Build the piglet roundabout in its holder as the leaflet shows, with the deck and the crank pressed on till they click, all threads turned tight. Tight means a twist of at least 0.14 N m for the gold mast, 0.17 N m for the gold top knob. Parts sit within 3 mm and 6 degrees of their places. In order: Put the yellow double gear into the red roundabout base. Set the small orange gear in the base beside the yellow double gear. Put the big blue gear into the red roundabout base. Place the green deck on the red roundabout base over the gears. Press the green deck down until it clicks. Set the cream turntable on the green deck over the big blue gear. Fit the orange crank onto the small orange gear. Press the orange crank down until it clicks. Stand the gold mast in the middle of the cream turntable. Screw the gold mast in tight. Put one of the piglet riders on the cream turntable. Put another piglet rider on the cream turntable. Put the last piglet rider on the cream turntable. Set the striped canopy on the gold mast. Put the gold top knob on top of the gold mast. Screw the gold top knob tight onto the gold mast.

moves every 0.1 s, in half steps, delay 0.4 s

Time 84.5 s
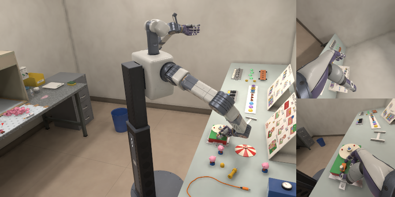C525 R598732596433569529541501591026t514519624i515575625m506544568r490540561l478540556e580640528 L590582740599497487487464408096t515512623i521394624m504394625r487393622l472396602e505623777

Rm500500501r499502504
hold
R496498503r500502501
R496484503
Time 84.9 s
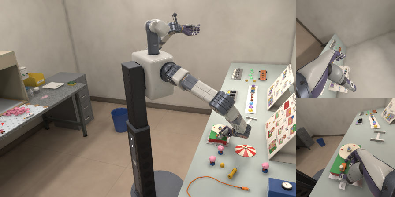C525 R598733596433569529541501591026t514519624i515575625m506544573r490539566l479539559e580640528 L590582740599497487487464408096t515512623i521394624m504394625r487393622l472396602e505623777

R496468503498498499500
R494460499492500485500
R489464494485500468500r500500499
R482478491480500449500
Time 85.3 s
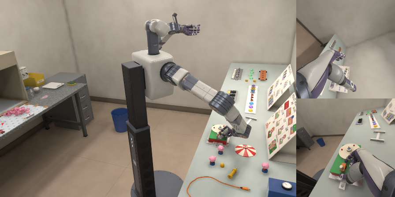C525 R598732596433569529541501591026t514519624i515575625m506543574r490541569l479539559e580640528 L590582740599497487487464408096t515512623i521394624m504394625r487393622l472396602e505623777

R481488490477498441500r500499499
R479498489475498440500r500499499
R480502492475498444500r500499499
R485508494482500457500r500499498
